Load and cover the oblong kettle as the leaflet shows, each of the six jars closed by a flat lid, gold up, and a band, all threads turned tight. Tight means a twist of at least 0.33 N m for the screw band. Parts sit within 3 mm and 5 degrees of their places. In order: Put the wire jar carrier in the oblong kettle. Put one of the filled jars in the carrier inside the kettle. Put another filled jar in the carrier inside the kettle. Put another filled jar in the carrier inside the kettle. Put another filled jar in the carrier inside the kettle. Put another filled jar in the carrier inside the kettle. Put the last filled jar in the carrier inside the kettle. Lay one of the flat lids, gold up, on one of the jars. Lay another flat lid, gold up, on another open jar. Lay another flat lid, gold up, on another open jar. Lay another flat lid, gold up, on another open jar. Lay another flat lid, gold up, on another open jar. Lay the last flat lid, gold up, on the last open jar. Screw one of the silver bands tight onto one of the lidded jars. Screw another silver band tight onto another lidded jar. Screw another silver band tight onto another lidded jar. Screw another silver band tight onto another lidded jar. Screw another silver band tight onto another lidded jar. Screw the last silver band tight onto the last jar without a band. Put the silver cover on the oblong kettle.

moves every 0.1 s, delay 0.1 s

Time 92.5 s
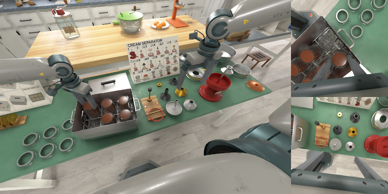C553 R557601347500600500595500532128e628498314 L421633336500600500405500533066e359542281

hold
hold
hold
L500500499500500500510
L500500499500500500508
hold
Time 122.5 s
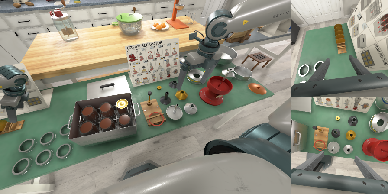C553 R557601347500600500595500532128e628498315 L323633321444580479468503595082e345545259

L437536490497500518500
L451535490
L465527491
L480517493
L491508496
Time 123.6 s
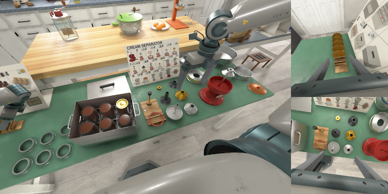C553 R557601347500600500595500532128e628498315 L300647317430567476468500595082e346555262

L482517493
L484514493
L487511494
L492507496
hold
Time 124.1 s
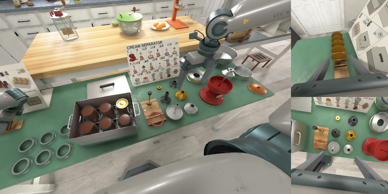C553 R557601347500600500595500532128e628498314 L294653315430567476468501595082e346561260

hold
L500500499
L500499499500500500460
L500499499500500500460
L501499499500500500460
hold
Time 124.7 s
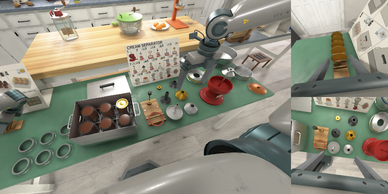C553 R557601347500600500595500532128e628498315 L292654314430567476468501595082e346561260

L501499499501500500460
L501499499501500500490
L501499499500500500490
L501499500500500500490
hold
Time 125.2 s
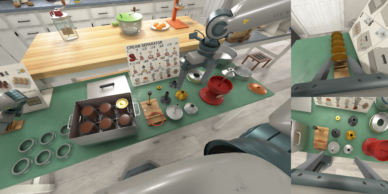C553 R557601347500600500595500532128e628498315 L293655314430567476468500595066e346561260

hold
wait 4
L502498499
hold
hold
hold
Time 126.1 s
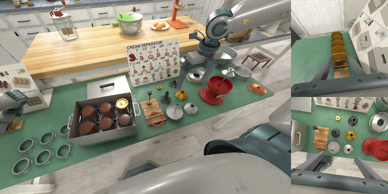C553 R557601347500600500595500532128e628498315 L293655314430567476468500595066e346561260

L501492500
L501484500
L501472500
L503461499
L517451499502500495500
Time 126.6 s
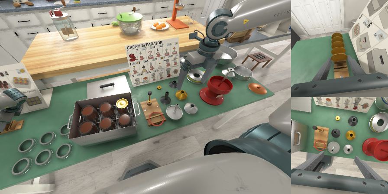C553 R557601347500600500595500532128e628498314 L293651315430567476468500595066e345559259

L533446499504500489500
L553449499505500484500
L567456498506500481500
L578465499506500480500e494477480
L583471499506499480500
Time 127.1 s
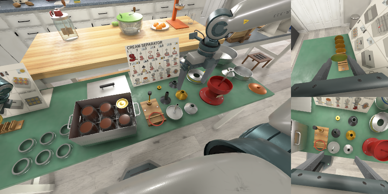C552 R557601347500600500595500532128e628498315 L306633315439577480468499595066e341548249

L586476499506499480500
L587479498505499480500
L588481498506500479500
L589483498506500479500e500491497
L590485499506500479500
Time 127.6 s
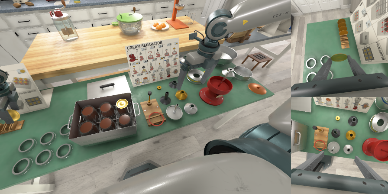C553 R557601347500600500595500532128e628498315 L337624315461591488468499595066e340543244

L591486499506500479500
L592487499506500479500
L591488499506500479500
L592489499506500479500e503500510
L592490499506500479500e504501513
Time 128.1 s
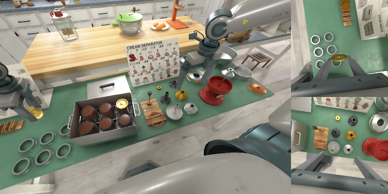C553 R557601347500600500595500532128e628498315 L371619315485599496468499595066e340541244

L592490499506500479500e504501514
L592491499506500479500e504503515
L592492499506500479500e505505518
L592493499506500479500e507508522
L592493499506500479500e508509524
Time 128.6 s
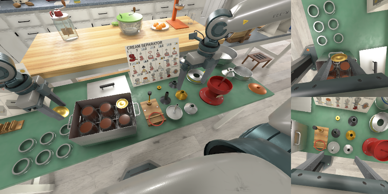C552 R557601347500600500595500532128e628498315 L405615316511599505468499595066e341541249

L593494499506500478500e510511527
L593495499507500478500
L593496498507500478500
L592499498507500479500
L591502498506500479500
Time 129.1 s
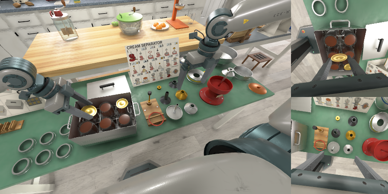C553 R557601347500600500595500532128e628498315 L440613316536592513468499595066e345545260

L588509499506500479500e521538538
L582515499506500479500e522544534
L560514498505500484500
L536509497
hold
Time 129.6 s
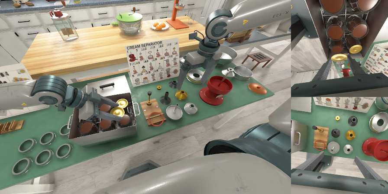C553 R557601347500600500595500532128e627498315 L471617316558579519468500595066e353558273

hold
hold
hold
hold
hold
L499500499
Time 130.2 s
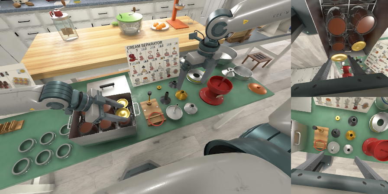C553 R557601347500600500595500532128e628498315 L475618316561577521468500595066e354561275

L498501499
hold
hold
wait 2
L500510498501500498500
L500520498501500496500
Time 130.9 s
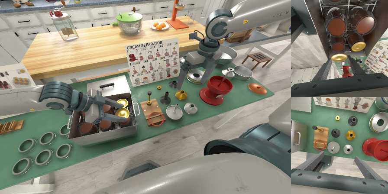C553 R557601347500600500595500532128e627498315 L475618316561577521468500595066e354561274

L500528498501500495500
L499529499501500496500
L499525499
L500520499501499499500
L501512499
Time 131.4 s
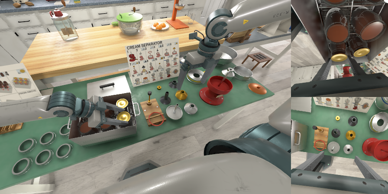C553 R557601347500600500595500532128e628498315 L475628316564573521468500595066e353570270

L500506499
hold
hold
hold
L500503499500500501510
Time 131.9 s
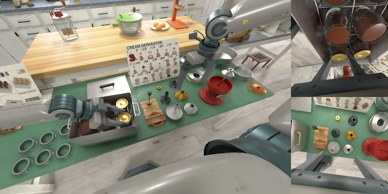C552 R557601347500600500595500532128e627498315 L475629316565573522468500595066e352572269

L500503499500500501507
L500501499
hold
L500488498e499488503
L500470499
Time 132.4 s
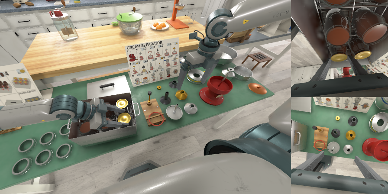C553 R557601347500600500595500532128e627498315 L475630316565573522468500595073e353573269

L487458499499500503500
L463458500496500510500
L438469499494500516500
L420481499493500520500e481450471
Re499500502 L411492499493501521500e481459466
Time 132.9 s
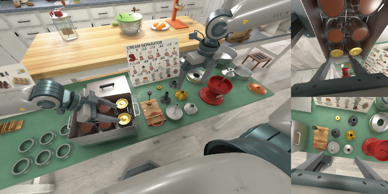C553 R557601347500600500595500532128e627498315 L463618316557580520467500594073e349559268

L407499499492501522500e484467467
L406503499492500523500e486475469
Re498499502 L406505499492500523500e490480474
L405507499492500523507e493484479
L404508499492500523500e495486483
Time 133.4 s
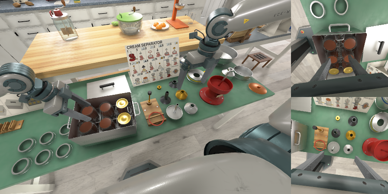C553 R557601347500600500595500532128e628498315 L429617316532594511468500595073e343546255

L404509499492500524509
L404510499492500524500
L404510499492500524500
L404511499492500524500e499495495
L404511499492500524500
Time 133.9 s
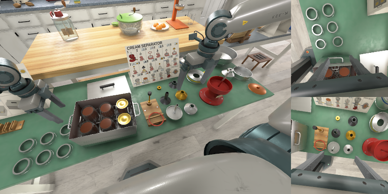C553 R557602347500600500595500532128e628498315 L393622316504600501468500595082e341544248

L404511499492500524500
L404511499492500524500
L405512499492500524500
L405513499492500524500e502503507
L406514499492500524500e503503510
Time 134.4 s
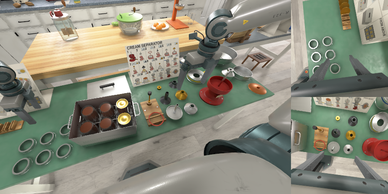C552 R557601347500600500595500532128e628498315 L357626317475596491468500595082e341543246

L406514499493500524500
L407515499493500524500
L407517499493500524500
L408520499492500524500
L414525499493501523500
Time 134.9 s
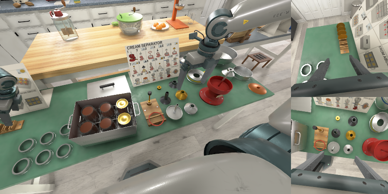C553 R557601347500600500595500532128e628498315 L322632316448583481467501594082e342545250

L423532498493501521500
L436535496495501517500e510527524
L449534493e508523518
L465527492e504518508
L479516494e502512503
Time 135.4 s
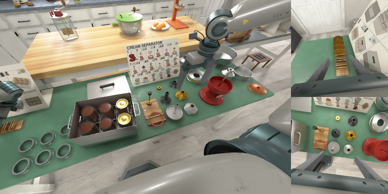C553 R557601347500600500595500532128e628498314 L296644315431568475467501594082e345554258

Le501508502
hold
hold
hold
hold
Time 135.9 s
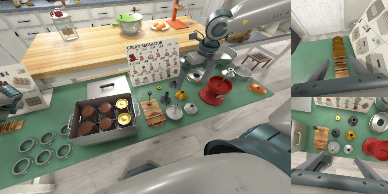C553 R557601347500600500595500532128e628498315 L292647314430567476468500595082e345556258

L494506497
L487513494
L482517493
L482517493
L484514494
L488511494
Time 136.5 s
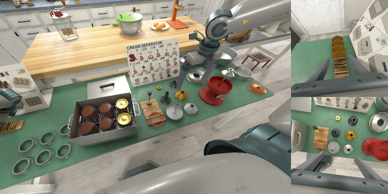C553 R557601347500600500595500532128e628498315 L288652313430567476467500595082e345559258

L492507496
hold
hold
hold
hold
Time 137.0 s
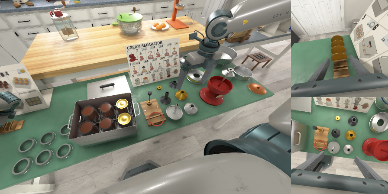C553 R557601347500600500595500532128e628498315 L284655312430567476468500595082e345561258

L501499499500500501460
L501499499500500501460
L501499499500500500460
L500498499500500500490
L500498499500500500490
L500498499500500500490
hold
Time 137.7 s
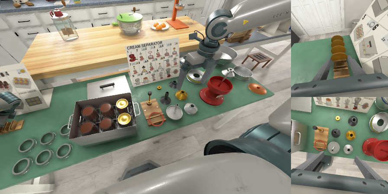C553 R557601347500600500595500532128e628498315 L284655312430567476468500595066e345562258

L501499499
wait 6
L501498499
hold
hold
hold
L501492500
L501485500
L501472500
L504462499501500499500
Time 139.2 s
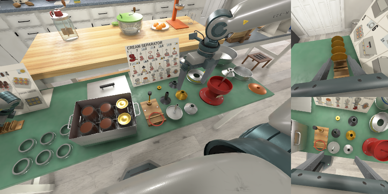C553 R557601347500600500595500532128e628498315 L285654312430567476468500595066e345561258

L521455501503500493500
L543454504505500487500
L564459507506500481500
L577465509506500479500e494474481
L584471510506500477500e496479486
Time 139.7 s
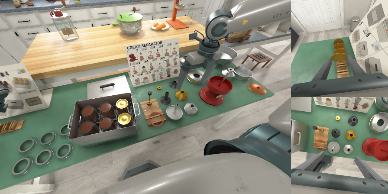C553 R557601347500600500595500532128e628498315 L294639313437575480468499595066e342551250

L587475511507499477500e498482491
L590478511507499476500e499485494
L591480511507499476500
L592481510507500476500
L592482510507500476500
